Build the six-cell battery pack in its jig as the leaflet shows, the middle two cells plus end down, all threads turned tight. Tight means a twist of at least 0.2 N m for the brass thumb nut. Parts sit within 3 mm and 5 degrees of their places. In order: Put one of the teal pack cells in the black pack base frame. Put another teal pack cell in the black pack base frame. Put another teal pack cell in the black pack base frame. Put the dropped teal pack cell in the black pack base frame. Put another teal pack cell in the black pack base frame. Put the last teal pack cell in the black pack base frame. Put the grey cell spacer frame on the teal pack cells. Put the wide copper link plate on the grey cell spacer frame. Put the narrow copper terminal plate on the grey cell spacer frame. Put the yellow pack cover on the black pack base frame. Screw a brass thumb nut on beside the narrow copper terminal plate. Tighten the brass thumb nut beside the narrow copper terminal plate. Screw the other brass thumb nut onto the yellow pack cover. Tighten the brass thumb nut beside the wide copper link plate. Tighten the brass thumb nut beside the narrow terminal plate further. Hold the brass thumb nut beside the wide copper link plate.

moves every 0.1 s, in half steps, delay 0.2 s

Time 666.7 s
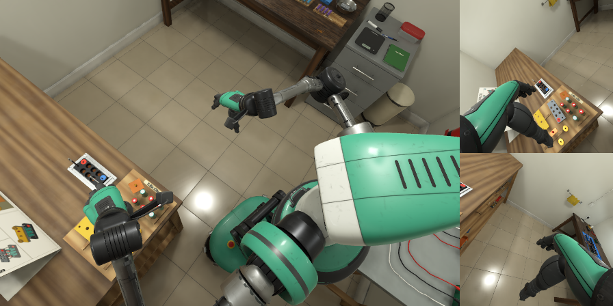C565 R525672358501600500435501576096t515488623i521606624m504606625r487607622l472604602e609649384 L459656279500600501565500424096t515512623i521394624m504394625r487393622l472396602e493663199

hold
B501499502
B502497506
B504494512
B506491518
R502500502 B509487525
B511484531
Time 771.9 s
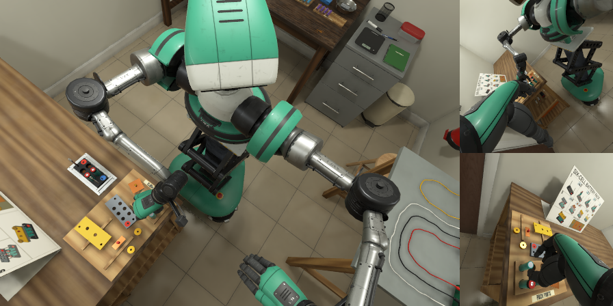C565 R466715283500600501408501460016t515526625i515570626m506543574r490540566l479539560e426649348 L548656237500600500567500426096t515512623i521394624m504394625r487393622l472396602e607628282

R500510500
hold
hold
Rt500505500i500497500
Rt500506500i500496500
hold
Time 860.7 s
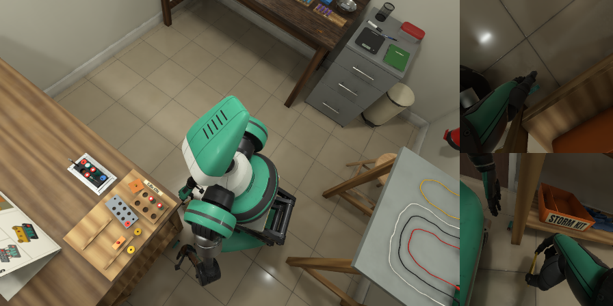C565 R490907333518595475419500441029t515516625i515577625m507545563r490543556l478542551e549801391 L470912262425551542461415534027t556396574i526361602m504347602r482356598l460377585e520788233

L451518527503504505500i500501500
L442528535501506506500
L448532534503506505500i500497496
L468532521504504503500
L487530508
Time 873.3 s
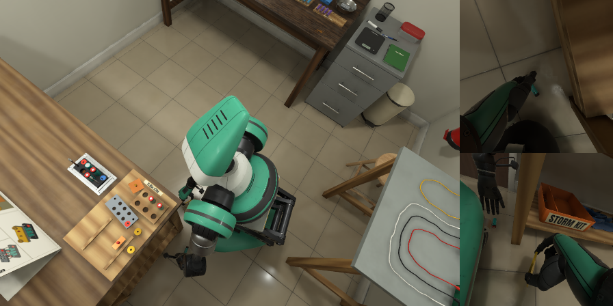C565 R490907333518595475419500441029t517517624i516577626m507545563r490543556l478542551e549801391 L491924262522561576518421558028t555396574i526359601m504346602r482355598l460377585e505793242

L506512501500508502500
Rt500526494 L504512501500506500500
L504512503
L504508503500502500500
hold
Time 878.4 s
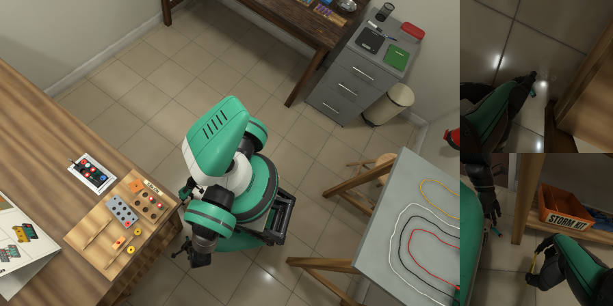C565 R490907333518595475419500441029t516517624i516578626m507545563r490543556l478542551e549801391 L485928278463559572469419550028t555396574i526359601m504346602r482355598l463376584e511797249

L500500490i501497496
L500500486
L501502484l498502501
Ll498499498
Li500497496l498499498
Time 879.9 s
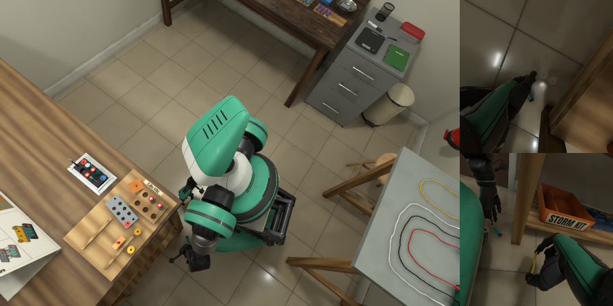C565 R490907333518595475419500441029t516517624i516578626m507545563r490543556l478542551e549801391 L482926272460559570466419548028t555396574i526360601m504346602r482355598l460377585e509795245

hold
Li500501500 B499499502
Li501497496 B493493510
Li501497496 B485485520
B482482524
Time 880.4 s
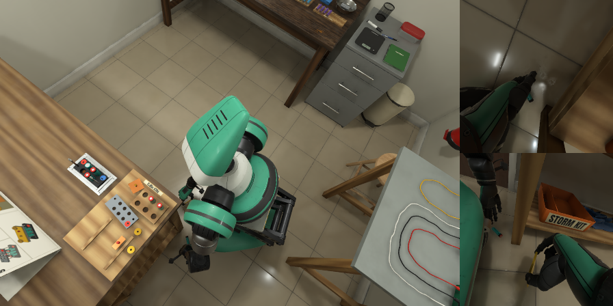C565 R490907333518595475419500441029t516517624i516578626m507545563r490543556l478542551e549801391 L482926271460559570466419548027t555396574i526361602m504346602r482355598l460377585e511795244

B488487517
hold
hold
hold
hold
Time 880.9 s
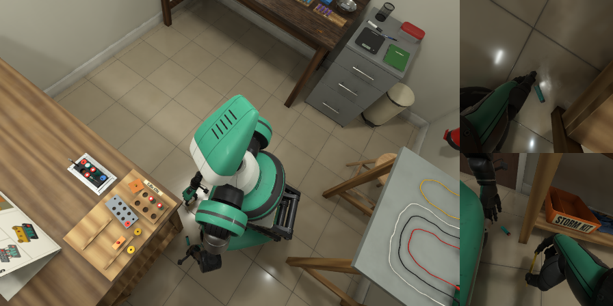C565 R497907332519595476423500437029t516517624i516578626m507545563r490543556l478542551e552801393 L492925270456559568463419546028t555396574i526360601m504346602r482355598l460377585e521795244

hold
hold
hold
hold
L494502511498512500500
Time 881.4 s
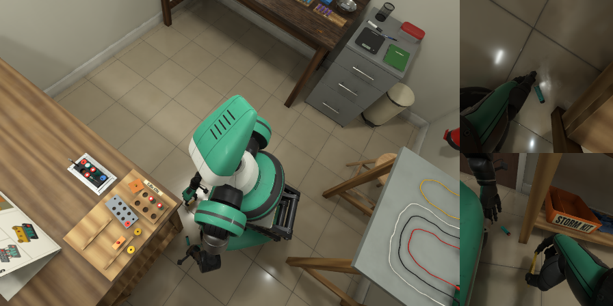C565 R497907332520595476423500437029t516517624i516578626m507545563r490543556l478542551e552801393 L492926270456559568463419546028t555396574i527360601m504346602r482355598l460377585e521795244

L491506521498524502500
L486508526496528501500
L490508525496528501500
L488506522496528501500
L492508523498528502500
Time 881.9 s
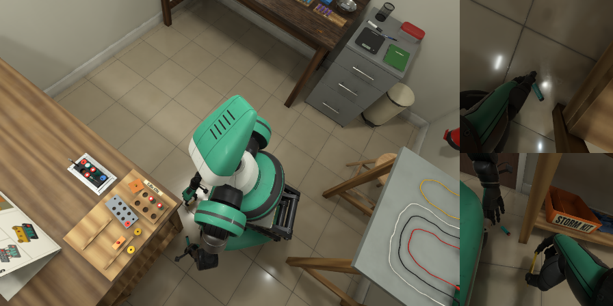C565 R497907332520595476423500437029t516517624i516578626m507545563r490543556l478542551e552801393 L491927274465560572470420552028t555396574i527360601m504346602r482355598l460377585e518796247

L493506521498518500500
L494504515
L496502510
L499500508
L499500506500498500500
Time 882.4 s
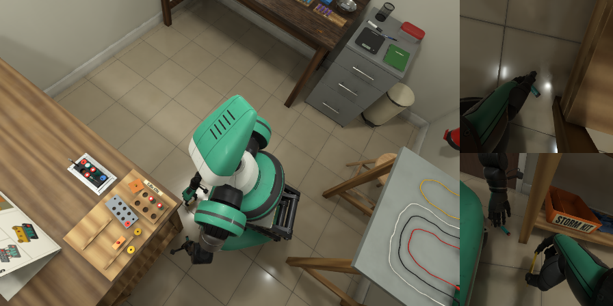C565 R497907332520595476423500437029t516517624i516578626m507545563r490543556l478542551e552801393 L489928279478561576481421558028t555396574i527360601m504346602r482355598l460377585e513797252

L495500505500494500500
L495500507500490500500
L493498507500490500500
L493498507500488500500
L491500507500488500500
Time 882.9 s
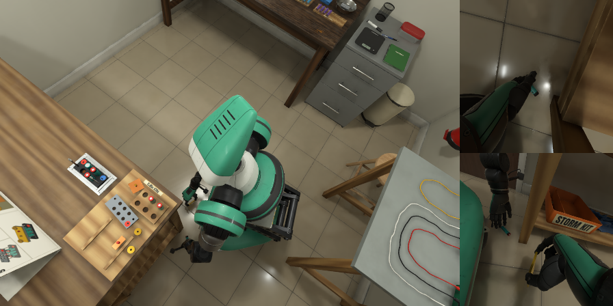C565 R497907332520595476423500437029t516517624i516578626m507545563r490543556l478542551e552801393 L488929281475561575478421557028t555396574i527360601m504346602r482355598l460377585e512797253

L492500509500488500500
L492500509500488500500
L491500507500488500500
L491500507500488498500
L493498507500488498500
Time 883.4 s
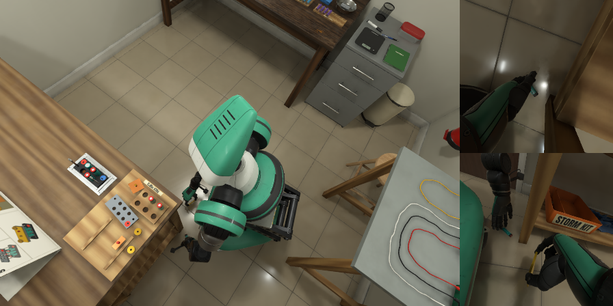C565 R497907332520595476423500437029t516517624i516578626m507545563r490543556l478542551e552801393 L486929283468561572472421555028t555396574i527360601m504346602r482355598l460377585e511797254

L493498507500488500500
L492500509500488500500
L492500511500488500500
L492500509500488500500
L493500507500488500500
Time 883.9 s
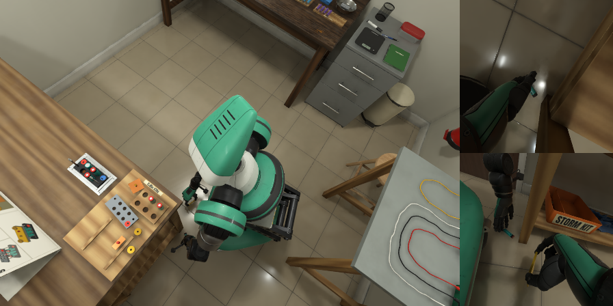C565 R497907332520595476423500437029t516517624i516578626m507545563r490543556l478542551e552801393 L483929285460561568466421551028t555396574i527360601m504346602r482355598l460377585e509797255

L493500507500490500500
L495498505500492500500
Rt503526494
hold
hold
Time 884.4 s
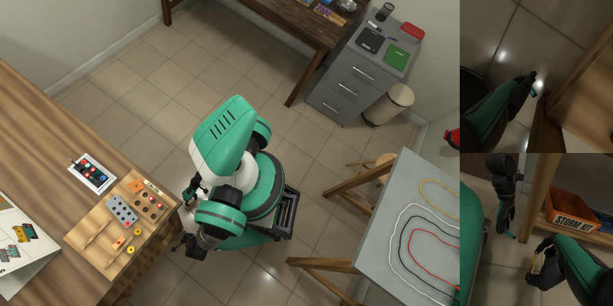C565 R497907332520595476423500437029t516517624i516578626m507545563r490543556l478542551e552801393 L481929286454561564461421547028t555396574i527360601m504346602r482355598l460377585e507797257

L502500500500504500500
L502500498500508500500
L501500496
L495500495
L492498497
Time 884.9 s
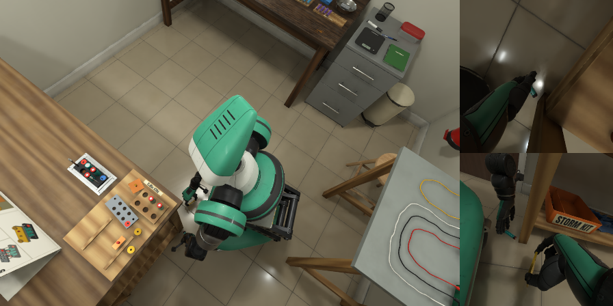C565 R497907332520595476423500437029t517517624i516577626m507545563r490543556l478542551e552801393 L482929286456561566463421549028t555396574i527360601m504346602r482355598l460377585e507798257

L492498499
hold
L498500502
L498500502
L496500501
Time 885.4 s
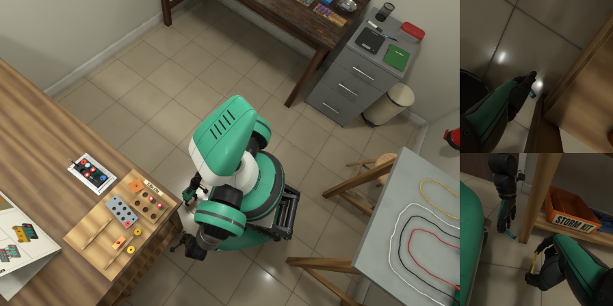C565 R497907332520595476423500437029t517517624i516577626m507545563r490543556l478542551e552801393 L480929286456561566463421549028t555396574i527360601m504346602r482355598l460377585e507797257

L494498501
L494498501
L494500499
L492500499
L494500499
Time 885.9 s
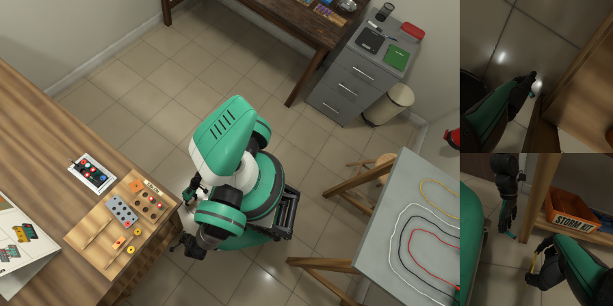C565 R497907332520595476423500437029t517517624i516577626m507545563r490543556l478542551e552801393 L479929286456561566463421549028t555396574i527360601m504346602r482355598l460377585e506797257

L492498499
L494498499
Rt501527494 L494498499
L496500499
L496500501
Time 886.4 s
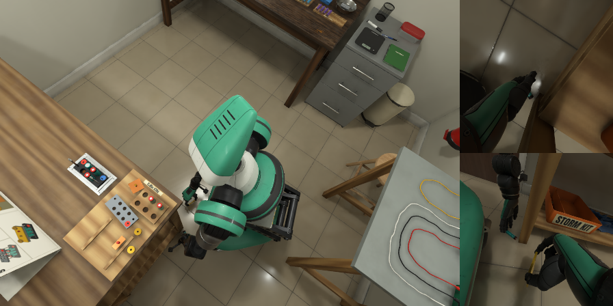C565 R497907332520595476423500437029t517517624i516577626m507545563r490543556l478542551e552801393 L477929286456561566463421549028t555396574i527360601m504346602r482355598l460377585e506798258

hold
hold
hold
L506498499502500502500
L509496495505500505500
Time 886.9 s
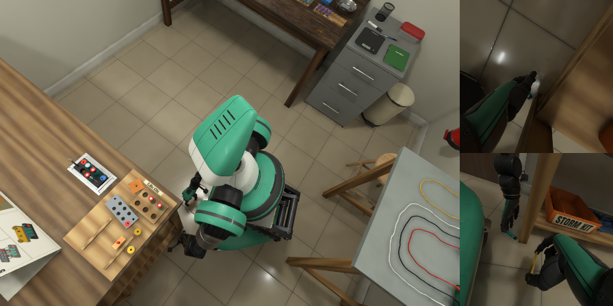C565 R497907332520595476423500437029t516517624i516577626m507545563r490543556l478542551e552801393 L476929286456561566463421549028t555396574i527360601m504346602r482355598l460377585e506798259

L513494496505500507500
L515494496505500507500
L516494503505500507500
L516494501505500507500
L508496503
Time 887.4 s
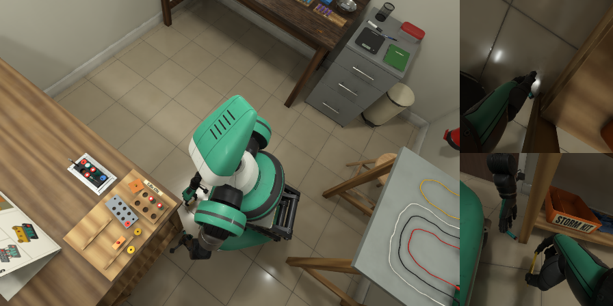C565 R497907332520595476423500437029t516517624i516577626m507545563r490543556l478542551e552801393 L479928285454558567466418546028t555396574i527360601m504346602r482355598l460377585e512798256

L501498504
L495498507
L495500507
L494500509
L496498512
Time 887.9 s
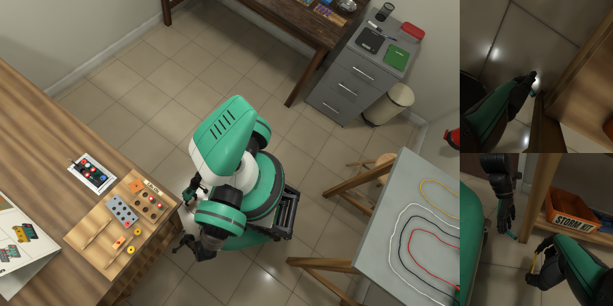C565 R497907332520595476423500437029t516517624i516577626m507545563r490543556l478542551e552801393 L480927286452555569468416545028t555396574i527360601m504346602r482355598l460377585e516799256

L497498508
L497500504500498500500
L499500504500496500500m500501501
L501498504502494500500
L502498502502492500500
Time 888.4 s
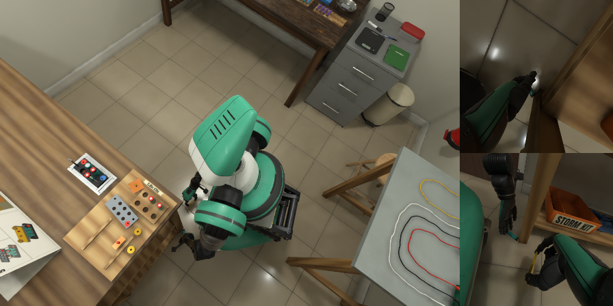C565 R497907332520595476423500437029t516517624i516577626m507545563r490543556l478542551e552801393 L479927288452555568468416545028t555396574i527360601m504346601r482355598l460377585e515799257

L502500502502490498500
L502500502500488498500
L502498502500488500500m500502502
hold
hold
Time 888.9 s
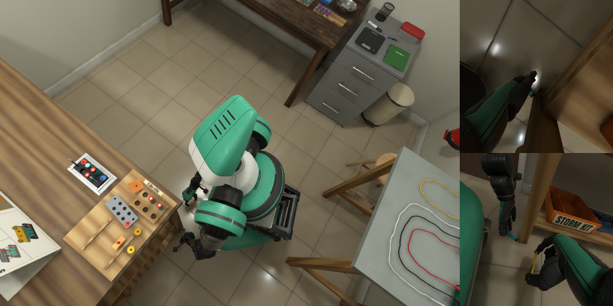C565 R497907332520595476423500437029t516517624i516577626m507545563r490543556l478542551e552801393 L479927289447555565464416541028t555396574i527360601m504346601r482355598l460377585e515799257

Lm500502502
Lm500502503
hold
hold
hold
hold
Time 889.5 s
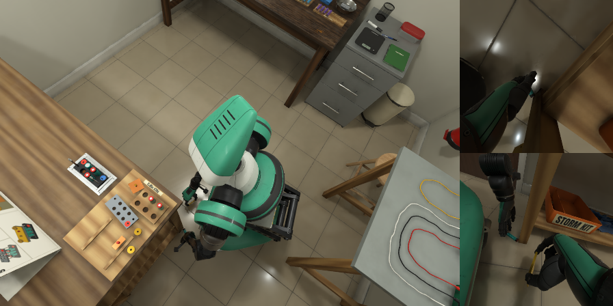C565 R497907332520595476423500437029t516517624i516577626m507545563r490543556l478542551e552801393 L479927289445555563463416540028t555396574i527360601m504346601r482355598l460377585e516799257

Lm500502502
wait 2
L500496502502498500500
L502496502502496500500m500502503
L502498502502494500500
L502498502500492500500
L503498505500490498500
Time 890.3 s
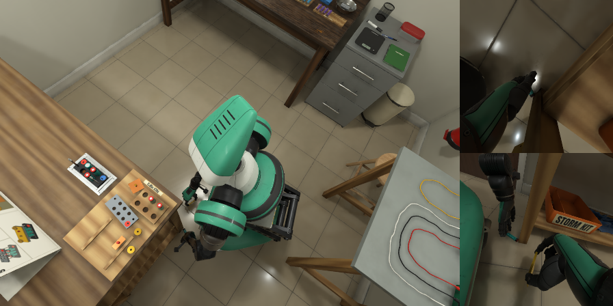C565 R497907332520595476423500437029t516517624i516577626m507545563r490543556l478542551e552801393 L480927289444554562462416539028t555396574i527360601m504346601r482355598l460377585e516799256

L501498504502488498500m499502502
L503500505502488500500
L503498505502488500500m499502502
L503498505502490500500m500502501
L501498504502490498500
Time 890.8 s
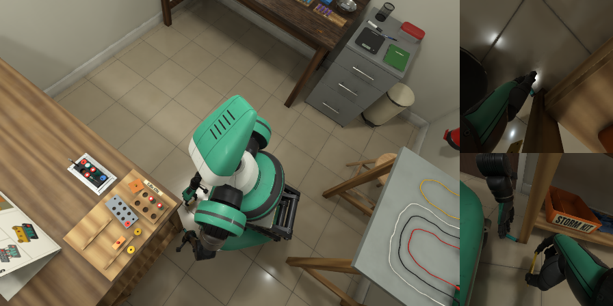C565 R497907332520595476423500437029t516517624i516577626m507545563r490543556l478542551e552801393 L480927289440555558458416535028t555396574i527360601m504346601r482355598l460377585e516799257

L503498505500490498500m501504503
L501498504500490500500m501504504
L501498504502492500500
L499498504502494500500
hold
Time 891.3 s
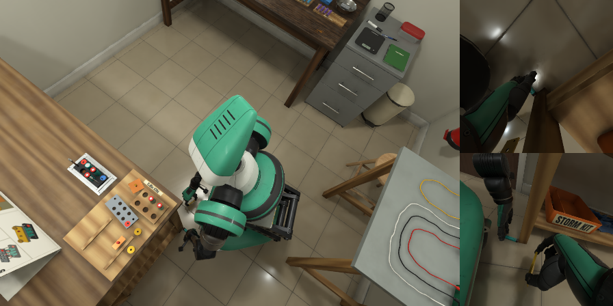C565 R497907332520595476423500437029t516517624i516577626m507545563r490543556l478542551e552801393 L481927290435555552454417531028t555396574i527360601m504347601r482355598l460377585e517799257

hold
hold
L498498498498492498500
L497496493497486495500
L495490493m500504504
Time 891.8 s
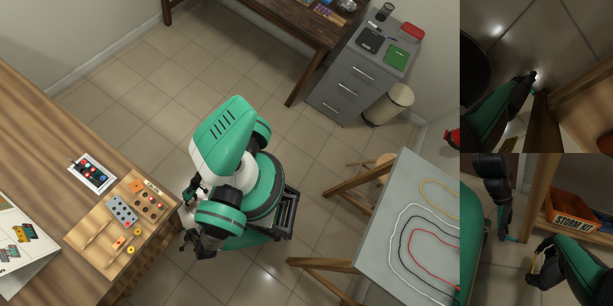C565 R497907332520595476423500437029t516517624i516577626m507545563r490543556l478542551e552801393 L481927290433556549452417529028t555396574i527360601m504347601r482355598l460377585e516799257

L497484495m500503504
L496480501m500503504
L492480509m500503504e493492479
L485486518m500502503e491496494
L476494523m500502503
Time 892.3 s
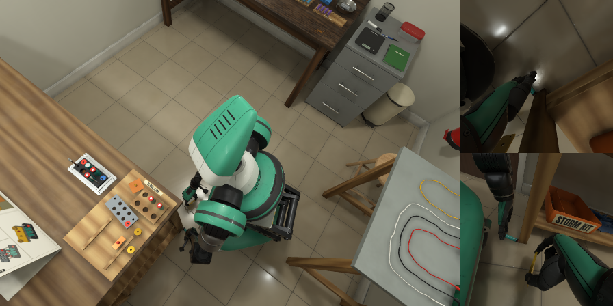C565 R497907332520595476423500437029t516517624i516577626m507545563r490543556l478542551e552801393 L481924289432558546449419528027t555396574i527360601m505347603r482355598l460377585e512797252

L472498526
L474500526m500505506
L478502521m499508511
L481502515m499509513
L486502512m499512517
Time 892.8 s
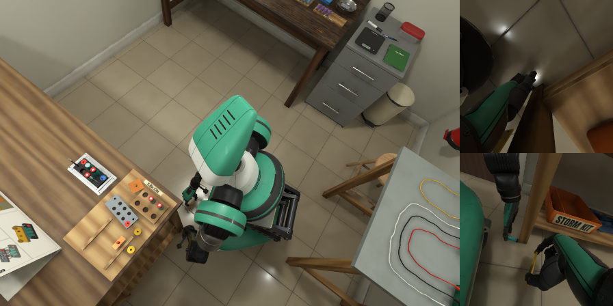C565 R497907332520595476423500437029t516517624i516577626m507545563r490543556l478542551e552801393 L477924292434560545448420529032t555396574i527359601m505337589r482355598l460377585e508797253

L486502510m500514519
Lm500516521
L486498510m500517521
L485496508m500519523
L481494507m500519523
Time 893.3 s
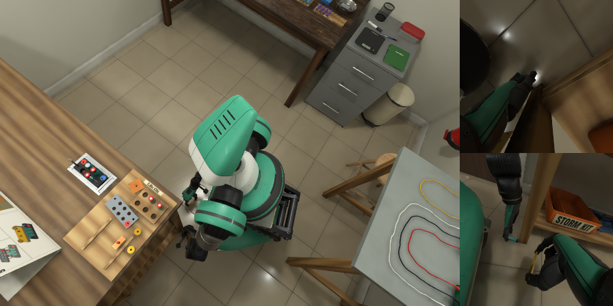C565 R497907332520595476423500437029t516517624i516577626m507545563r490543556l478542551e552801393 L477925292435560546448420531032t555396574i527359601m504337589r482355598l460377585e507797256

L479492507i500501500m500521524
L479494507i500497496m501523525
L481494507m500525527
L480494509m499526527
L480496509m498527527
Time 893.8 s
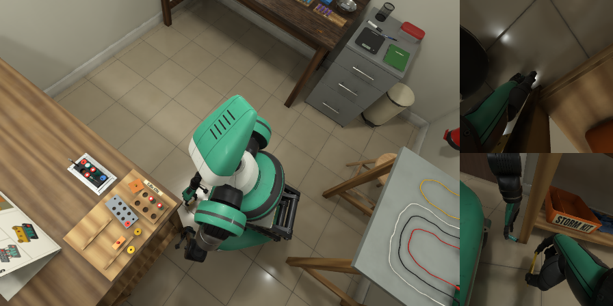C565 R497907332520595476423500437029t516517624i516577626m507545563r490543556l478542551e552801393 L476925290435560547449420533031t555396574i526361602m506339591r482355598l460377585e506797255

L482496511m497528528e507504505
L482496513m495529528e505504505
L481494517i500501500m495529526e507504505
L494500501i500497496m498500500e510504500
L498498498m500482485e507502495
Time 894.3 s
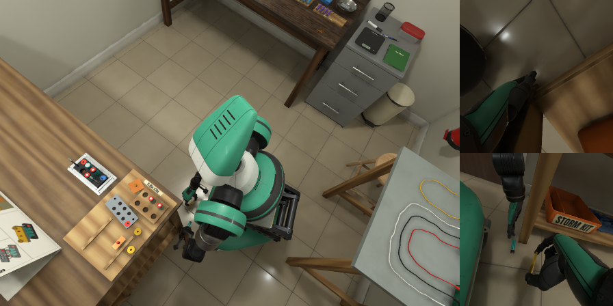C565 R497907332519595476423500437029t516517624i516577626m507545563r490543556l478542551e552801393 L473924291433559545448420529019t555396574i526359600m505364618r482355598l460377585e504796255

L499498496m500480483e503500496
Lm500487488
Li500501500
L498496500i501497496
L498494500i501497496
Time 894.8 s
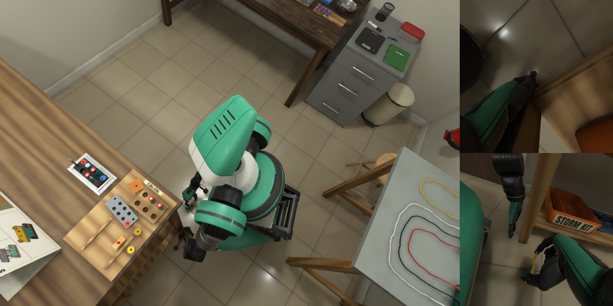C565 R497907332520595476423500437029t516517624i516577626m507545563r490543556l478542551e552801393 L472924290432558546449418527028t555396574i526360601m504347602r482355598l460377585e505796255

L500494498
L511494494
L522494487
L527498482
L528504478
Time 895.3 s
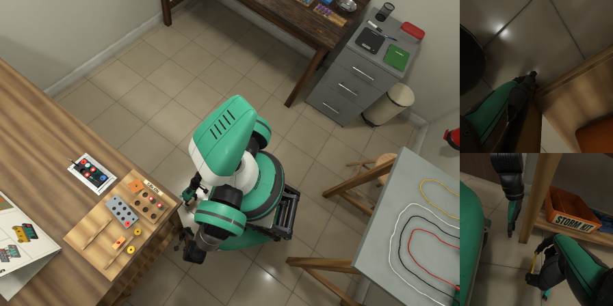C565 R497907332520595476423500437029t516517624i516577626m507545563r490543556l478542551e552801393 L474923289432558546449418527028t555396574i527360601m504347602r482355598l460377585e505796253

L521508481
L516512486
L509514493
L505512497
L500506500
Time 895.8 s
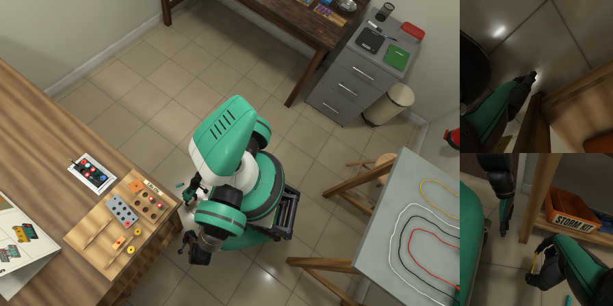C565 R497907332520595476423500437029t516517624i516577626m507545563r490543556l478542551e552801393 L479925285432557546449418527028t555396574i527360601m504347602r482355598l460377585e512797252

L500502500
hold
hold
hold
hold
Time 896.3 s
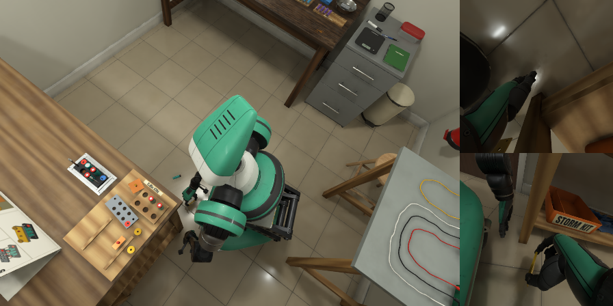C565 R497907332520595476423500437029t516517624i516577626m507545563r490543556l478542551e552801393 L479926285432557546449418527028t555396574i527360601m504347602r482355598l460377585e513798253

hold
hold
hold
hold
hold
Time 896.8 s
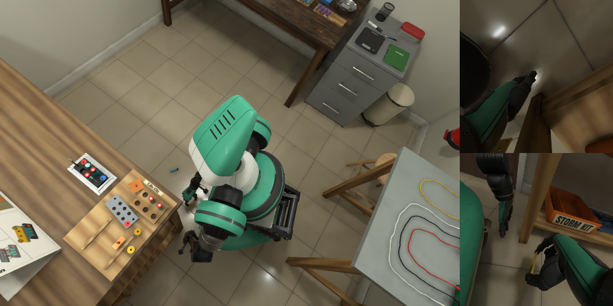C565 R497907332520595476423500437029t516517624i516577626m507545563r490543556l478542551e552801393 L479926285432557546449418527028t555396574i527360601m504347602r482355598l460377585e513798253

hold
hold
hold
hold
hold
